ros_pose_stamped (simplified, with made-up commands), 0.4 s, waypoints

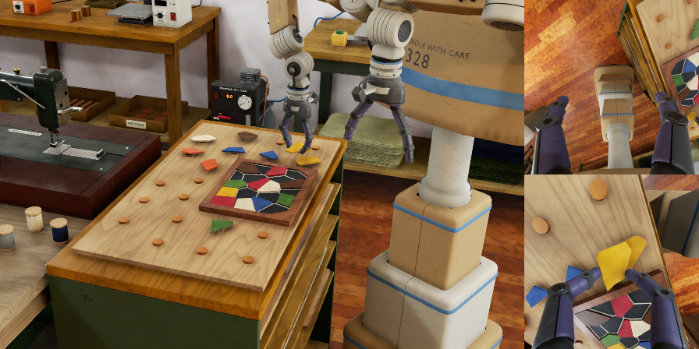R 80 -436 67, 1 1 -100, 2 100 1, 34, tips 0 -23 146, 0 28 147. L 347 18 304, 0 0 -100, 0 -100 0, 126, tips 0 75 146, 0 -74 147. Base. Camera 1379 710 853, -64 -62 -45, -71 71 1
right_pose: {position: {x: 0.0802, y: -0.4361, z: 0.0665}, orientation: {x: 0.010, y: 1.000, z: 0.003, w: 0.003}}
right_gripper: {position: 0.0344}
right_thumb: {thumb_x: 0.0000, thumb_y: -0.0233, thumb_z: 0.1458}
right_index: {index_x: 0.0000, index_y: 0.0276, index_z: 0.1465}
left_pose: {position: {x: 0.3466, y: 0.0180, z: 0.3044}, orientation: {x: -1.000, y: 0.000, z: 0.001, w: 0.001}}
left_gripper: {position: 0.1261}
left_thumb: {thumb_x: 0.0000, thumb_y: 0.0746, thumb_z: 0.1460}
left_index: {index_x: 0.0000, index_y: -0.0741, index_z: 0.1465}
base: {forward: 0.0000, left: 0.0000, turn_left: 0.000}

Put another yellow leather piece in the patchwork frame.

right_pose: {position: {x: 0.2243, y: -0.3794, z: 0.0658}, orientation: {x: 0.057, y: 0.998, z: 0.000, w: 0.002}}
right_gripper: {position: 0.0308}
right_thumb: {thumb_x: 0.0000, thumb_y: -0.0222, thumb_z: 0.1462}
right_index: {index_x: 0.0000, index_y: 0.0260, index_z: 0.1467}
left_pose: {position: {x: 0.3461, y: 0.0176, z: 0.3043}, orientation: {x: -1.000, y: 0.000, z: 0.001, w: 0.001}}
